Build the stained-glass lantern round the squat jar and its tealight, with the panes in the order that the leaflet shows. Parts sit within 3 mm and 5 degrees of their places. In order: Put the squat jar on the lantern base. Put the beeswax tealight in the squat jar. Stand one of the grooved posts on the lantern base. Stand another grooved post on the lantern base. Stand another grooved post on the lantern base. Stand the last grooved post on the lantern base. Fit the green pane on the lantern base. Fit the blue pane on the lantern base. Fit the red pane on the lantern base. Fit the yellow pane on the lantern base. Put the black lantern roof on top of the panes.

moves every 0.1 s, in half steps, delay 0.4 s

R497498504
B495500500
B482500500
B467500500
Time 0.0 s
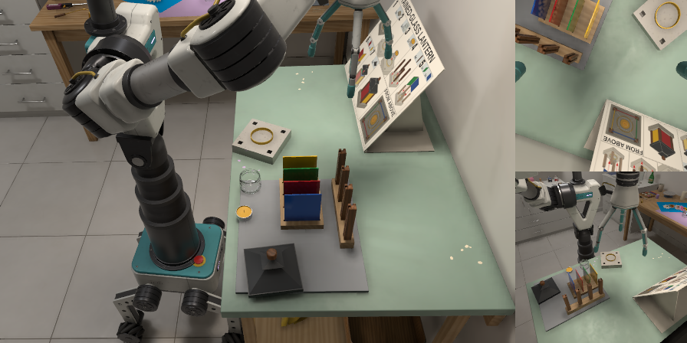C546 R543629459500600500511500599175t500404700i583548700m417548700e490570386

B454500500
B447500499
B447500499
B455500500
B468500500
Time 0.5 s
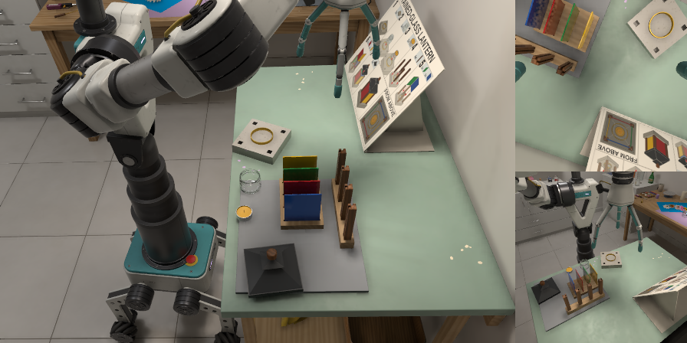C546 R531629461500600500511500599175t500404700i583548700m417548700e477570387

B485500500
hold
hold
hold
hold
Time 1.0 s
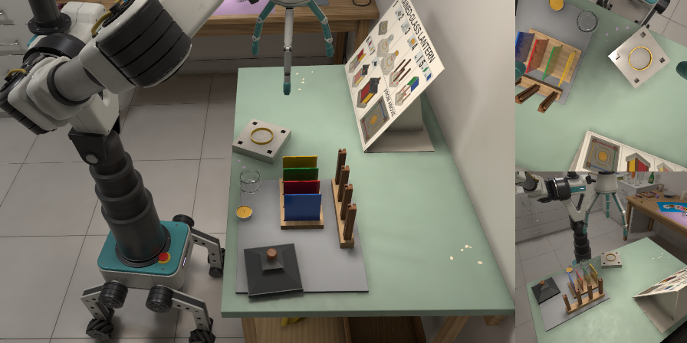C546 R510628463500600500511500599175t500404700i583548700m417548700e458570389

hold
hold
R492506497t500502500i498499500m502499500
R482518491t500508500i493496500m507496500
R470538479t500512500i490494500m510494500
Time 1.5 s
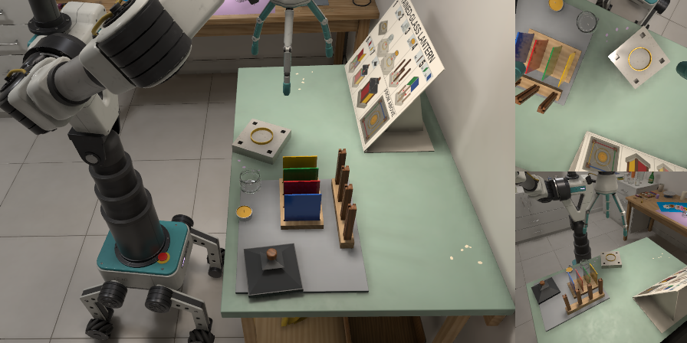C546 R511629463500600500511500599175t500404700i583548700m417548700e458570389

R457558468t500511500i490494500m510494500
R445574458t500511500i491495500m510495500e475532428
R437584451t500511500i490495500m510495500e471536423
R433592451t500511500i491495500m509495500e469540424
R436596452t500511500i491494500m509494500e471546428
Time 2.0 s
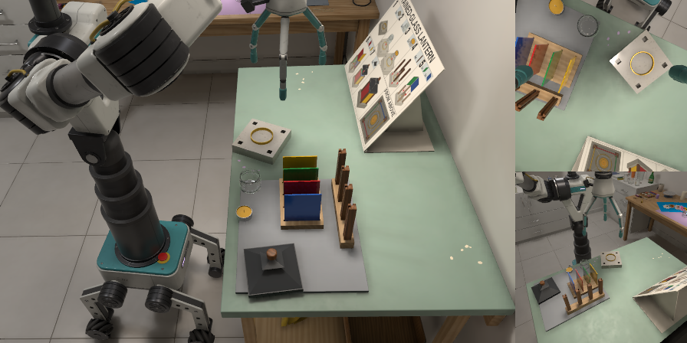C546 R506637458500600500511500599152t500417700i571541700m429541700e456572383

R441600458t500511500i491494500m509494500e474550435
R447604461t500511500i490494500m510494500e479552444
R455612469t500511500i490495500m510495500e485556452
R465614475t500511500i490495500m510494500e492556462
R476612483t500511500i490494500m510494500
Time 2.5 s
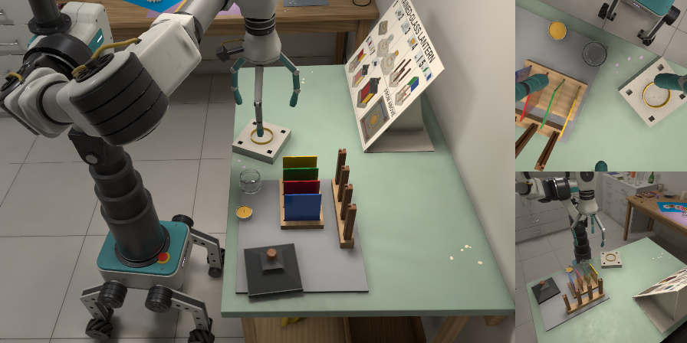C546 R492658447500600500511500599117t500436700i557532700m443532700e450581368

R484600490t500511500i490494500m510494500
R489576496t500505499
R494550501t500519497i477487496m523487496
R496524502t500502500i498499500m502499500
hold
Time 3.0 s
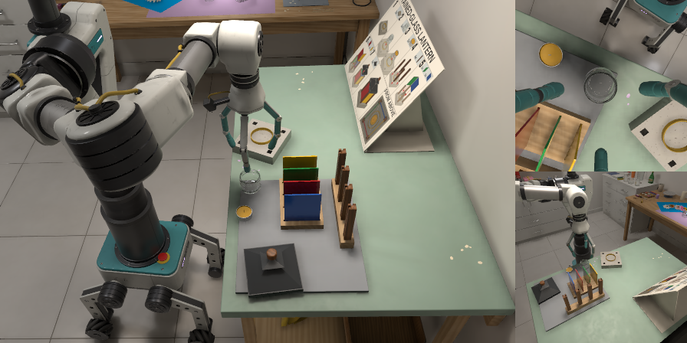C546 R486680442500600500511500599085t500452700i543525700m458524700e449593360

R499500503
hold
R499498503t500499500
hold
hold
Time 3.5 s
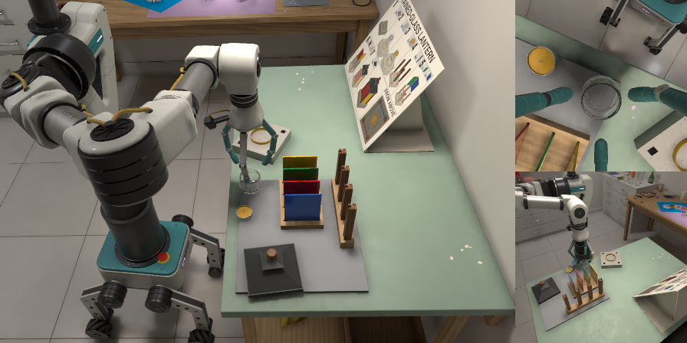C546 R486687442500600500511500599074t500456700i538522700m463522700e450597360

R497496504
hold
R497496504
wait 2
R496510502
R496524502
R498544501e505522497
R498554501e505524497
R498552501e505524497
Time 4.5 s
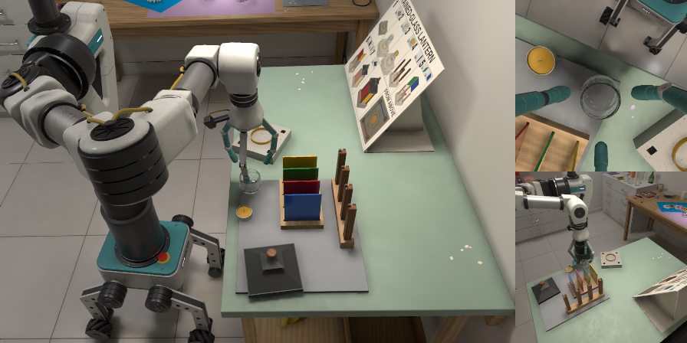C546 R486687442500600500511500599075t500456700i538522700m462522700e450597360

R496542500e504528496
R498522501
hold
hold
hold
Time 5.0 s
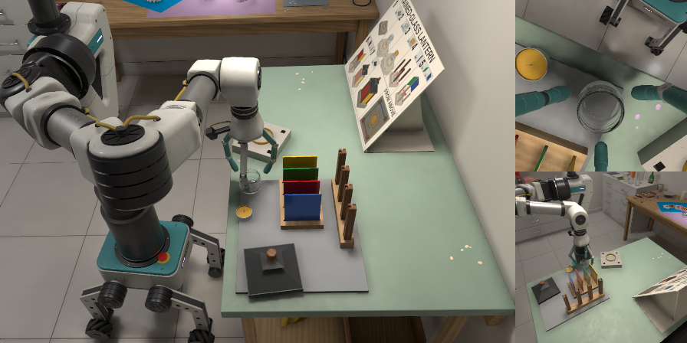C546 R485697442500600500511500599075t500456700i538522700m462522700e452602360

hold
Rt500507500i494496500m506496500
Rt500502502i496498501m504498501
Rt500507500i493496499m507496499
Rt500507500i493496499m507496499
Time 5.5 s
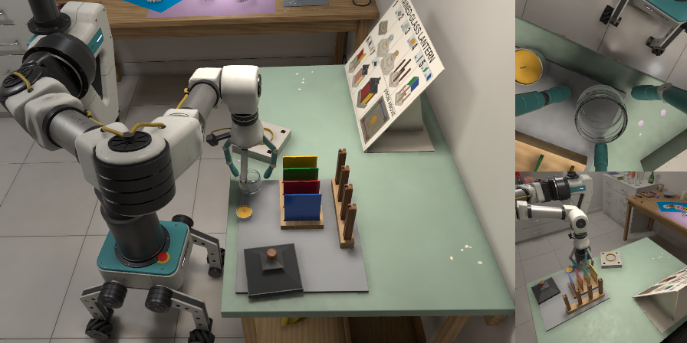C546 R485700442500600500511500599075t500456700i538522700m462522700e452603360

Rt500509499i493496499m507496499
Rt500507500i493496499m507496499
Rt500507499i493496498m507496498
Rt500508499i493496499m507496499
Ri493496499
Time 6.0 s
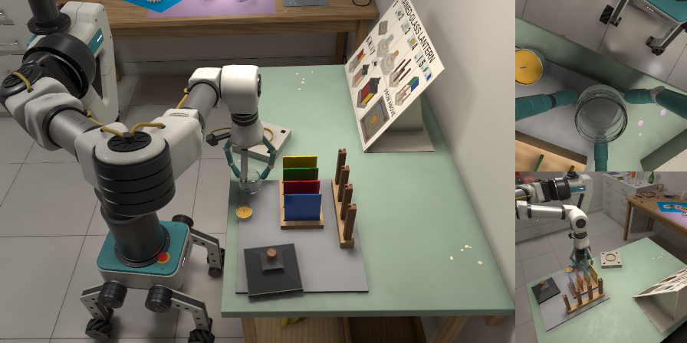C546 R485699442500600500511500599053t500466700i528516699m472516699e452603360

Rm507496499
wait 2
R499486503
R500472504
R503450519
R504436538
R509438572e535462552
R513450598e552462577
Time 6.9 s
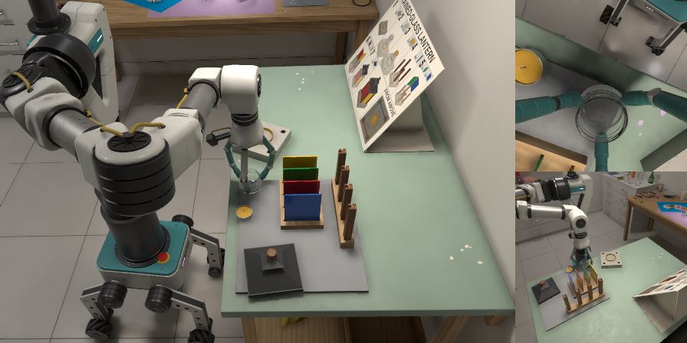C546 R485698442500600500511500599050t500469700i527516699m473516699e452602360

R518464616e562470592
R519468623e560478598
R518470625e555482602
R515476620e548486601
R514498605
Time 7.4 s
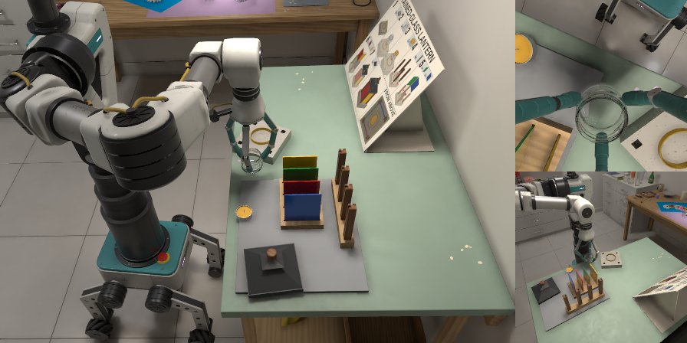C546 R488687455500600500511500599050t500469700i527516699m473516699e460594373

R512522581
R506538548
R502536521
R498520505
R496508502
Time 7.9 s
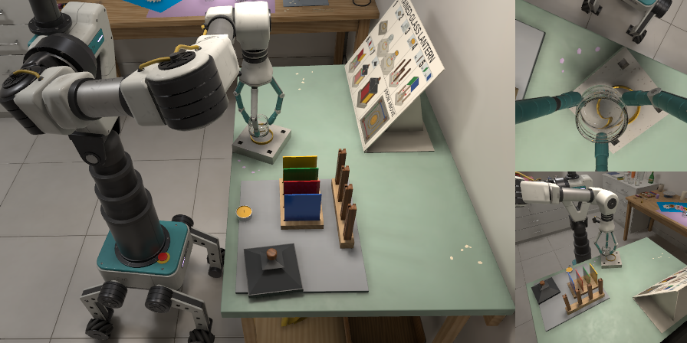C546 R492683480500600500511500599050t500469700i527516699m473516699e472592395

R498500501
hold
hold
R500500500
R500502500
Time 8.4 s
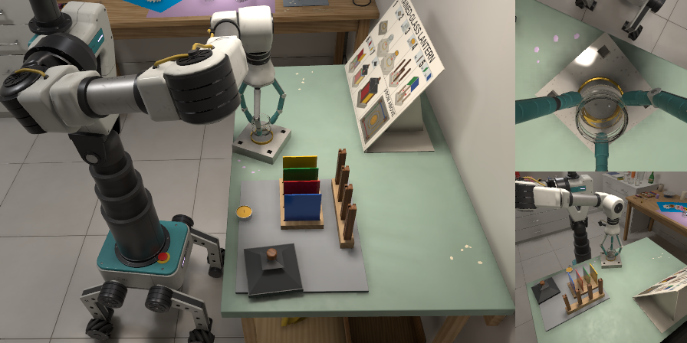C546 R493689484500600500511500599050t500469700i527516699m473516699e473595397

R500506500
R500510500
R499512503
R499512503
R497510504
R496510502
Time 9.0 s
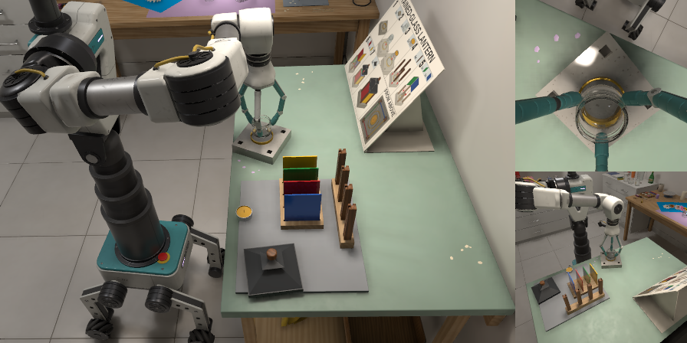C546 R493691484500600500511500599050t500469700i527516699m473516699e473596397

R496512502
R499512503
R499508503
hold
hold
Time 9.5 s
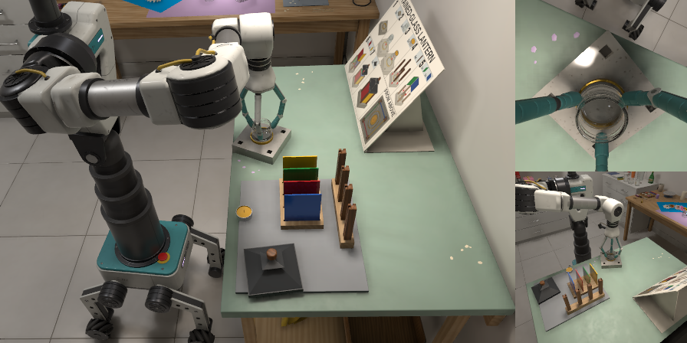C546 R493694484500600500511500599050t500469700i527516699m473516699e474598397

Rt500505499i495497499m505497499
Rt500502500i498499500m502499500
Rt500499500i501500500m499500500
Rt500498500i501501500m499501500
Rt500498500i502501500m498501500
Rt500498500i502501500m498501500
Rt500494500i505503500m495502500
Rt500492500i506503500m494503500
Rt500494499
Rm498501500
R499496503
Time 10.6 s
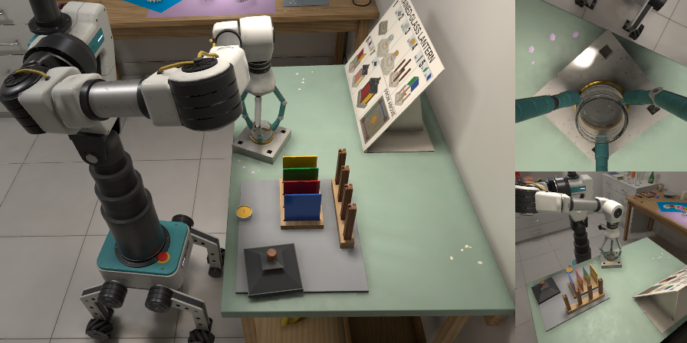C546 R493695484500600500511500599056t500466700i530518699m470518699e474598397

R499486503
R498472501
R496446493e486468485
R495426480e478458473
R488436445e466466441
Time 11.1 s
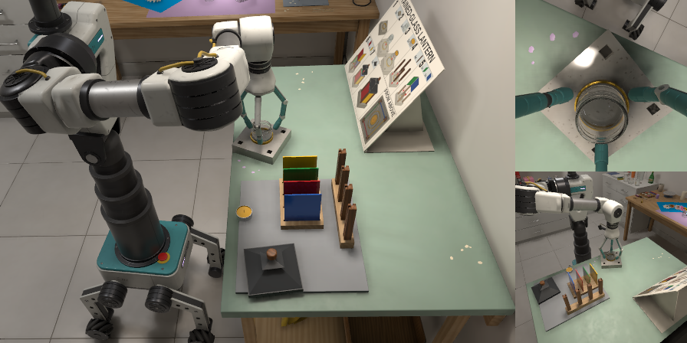C546 R493694484500600500511500599068t500459699i535520699m465520699e474598397

R482462411e455484411
R479488385e446500393
R479502377e440512389
R478508375e433514393
R478510375
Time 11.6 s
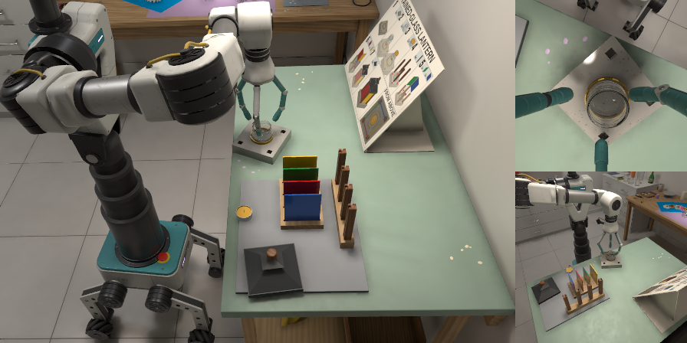C546 R492683478500600500511500599068t500459699i535520699m465520699e468591388

R477508377
R477508377
R477508377e406528406
R478510379e405528418
R480524394e414532431
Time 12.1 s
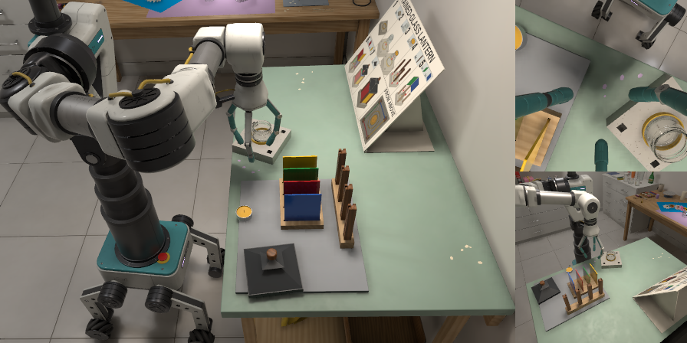C546 R487684450500600501511499599068t500459699i535520699m465520699e453594364

R485538416
R490544449
R495536476
R497522495
hold
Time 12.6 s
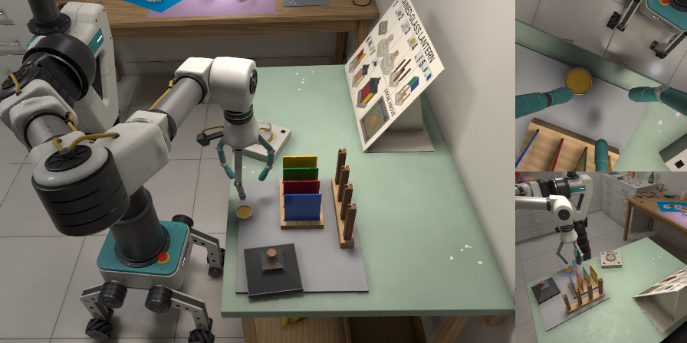C546 R483688424500600501511499599068t500459699i535520699m465520699e433601346

hold
hold
R497504504t500502500i498498500m502498500
R497512504t500505500i496497500m504497500
R499524503
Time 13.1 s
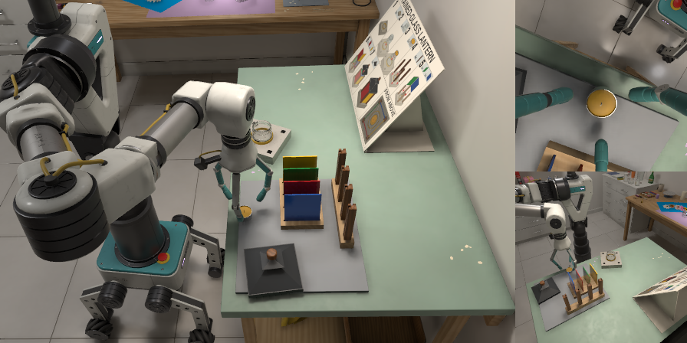C546 R482694418500600500511500599068t500459699i535520699m465520699e432605344

R499530503t500505500i496498500m504498500
R498528501t500502500i497498500m504498500
R499522503t500505499i492496498m508496498
Rt500501500i498499500m502499500
R499504503i501501500m499501500
Rt500499501i503502501m496502501
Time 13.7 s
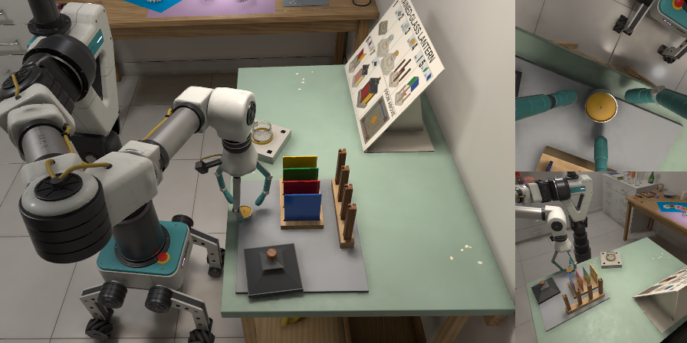C546 R482699418500600500511500599056t500465699i530517699m470517700e433607344

hold
hold
Rt500502501i498499501m502499501
Rt500504500i495497499m505497499
Rt500504499
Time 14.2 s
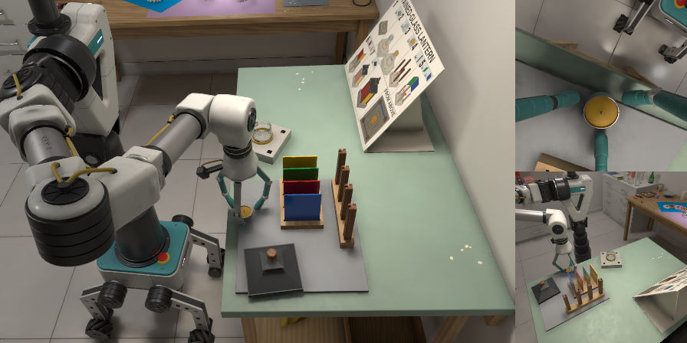C546 R482701419500600500511500599054t500467700i529517699m471517699e433608344

Rt500505499i495497499m505497499
Rt500504500i495497499m505497499
Rt500503500
Rt500503500i495497499m505497499
Rt500504500i495498499m505498499
Ri495498499
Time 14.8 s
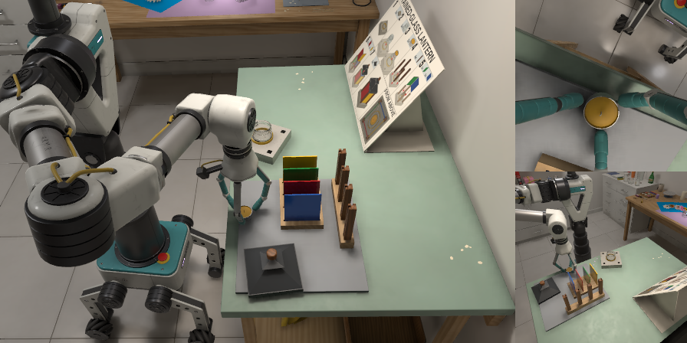C546 R482701419500600500511500599038t500473699i521512698m479512698e433608344

Rt500504500
hold
Rt500503499m505498499
hold
R499496503
R499486503
R498472505
R501450520
R504434540e519460520
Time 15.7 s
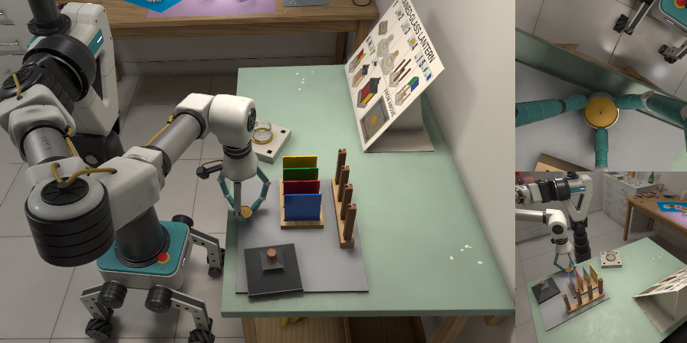C546 R482701419500600500511500599035t500476700i520512698m480512698e433608344

R510436573e548450543
R515448602
R518462621
R518466625
R516468626
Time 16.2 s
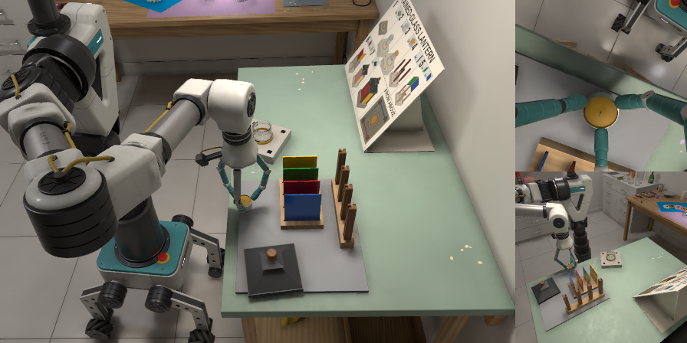C546 R483691424500600500511500599035t500476700i520512698m480512698e437602348

R515468624e574472595
R518468625e565468595
R520468624
R518468625
R516472622
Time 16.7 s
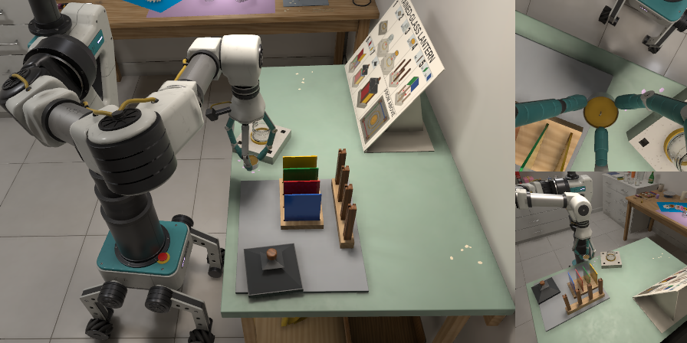C546 R487684451500600500511500599034t500476699i520512698m480512698e456594368

R513496607
R511520584e535510574
R505536551
R503534523
R498522505
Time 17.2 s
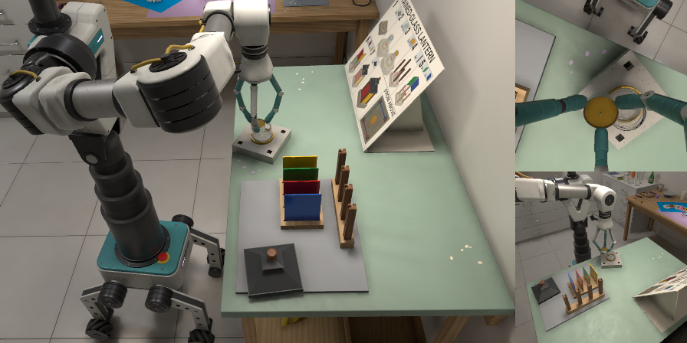C546 R492678478500600500511500599034t500476699i520512698m480512698e469589391

hold
R498500501
hold
hold
R499504503
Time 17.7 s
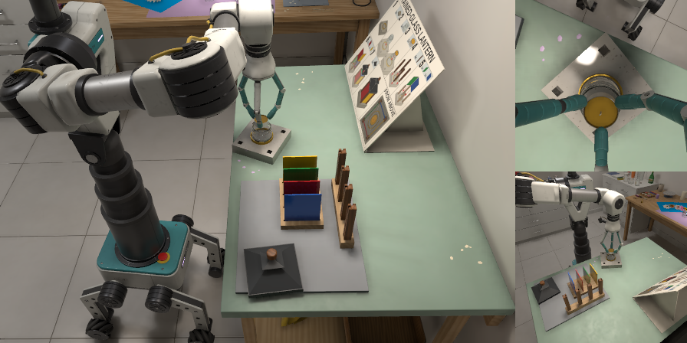C546 R493685484500600500511500599034t500476699i520512698m480512698e472592397

R497510504
R497516504
R497516504
hold
hold
hold
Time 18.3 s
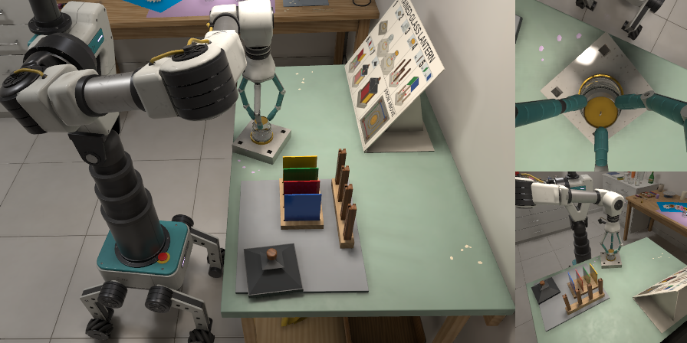C546 R493686484500600500511500599034t500476699i520512698m480512698e473593397

Ri497498499m504498499
Rt500501500i499499500m501499500
R499494503t500499500i501500500m499500500
R499488503t500498500i501501500m499501500
R499482503t500498500i502501500m498501500
R498482501t500497500i502502500m498502500
R498486501t500494500i505503500m494503500
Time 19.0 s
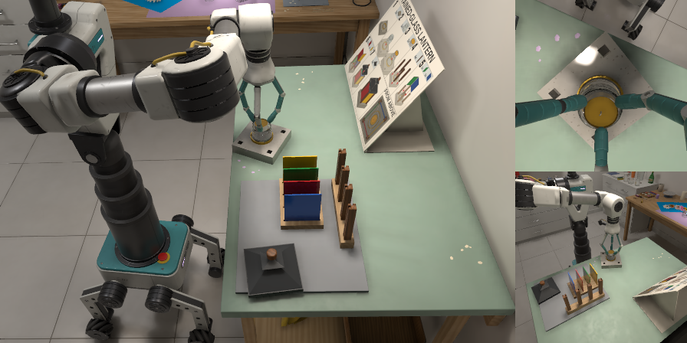C546 R493688484500600500511500599036t500475700i521512698m479512698e473594397

Rt500493500i505503501m494503501
Ri505502501
Rt500498500
Rm499501500
R498498505t500498500i503502500m497502500
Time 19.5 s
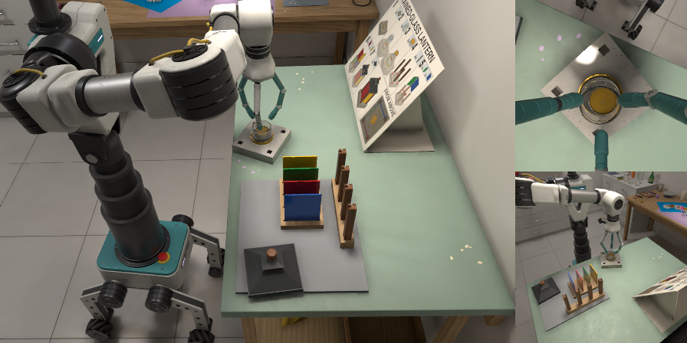C546 R493685484500600500511500599048t500468700i526515699m474515699e472593397

R498494514t500492500i507505500m492504500
R501490529t500487500i512507500m488507500
R504482552t500484500i514508500m486508500
R506478575t500483500i515509500m485509500e513486567
R508488588t500485500i514508500m487508500e517492583
R507502586i509505500m491505500e517504579
